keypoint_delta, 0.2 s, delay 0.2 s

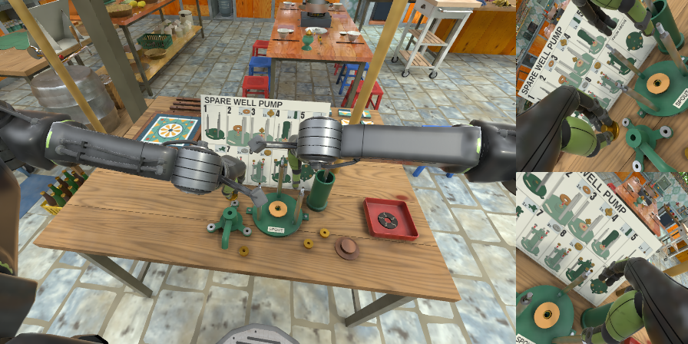R 94 413 385, 4 100 5, 5 -5 100, 76, tips 15 2 124, 24 92 126, 6 92 125, -10 40 66, -21 39 60. L -68 439 334, -15 98 8, -40 1 -92, 5, tips 15 -37 124, 24 -57 125, 6 -57 125, -10 -43 56, -22 -42 51. Base. Camera 625, 0 74 67, 100 0 0

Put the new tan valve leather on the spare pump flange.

R540475522448499510502497508t500500500i500500500m500500500r500500500l500500500 L585486486502500509501500498t501487496i498507497m500506497r500500500l500500500 B500500500
